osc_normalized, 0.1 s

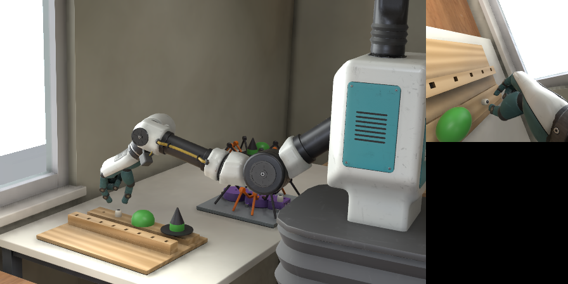R 677 -137 75, 11 -23 -97, 90 44 0, 12, tips 15 28 125, 15 67 126, 6 44 74, -10 40 66, -22 39 59. Base. Camera -299 1294 663, 43 -87 -24, -89 -45 3

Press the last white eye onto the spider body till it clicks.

[0.000, 0.000, 0.000, 0.000, 0.000, 0.000, 0.76, 0.000, 0.000, 0.000, 0.000, 0.000, 0.000, 0.000, 0.000, 0.000, 0.000, 0.000, 0.000, 0.000, 0.000, 0.000, 0.000, 0.000, 0.000]
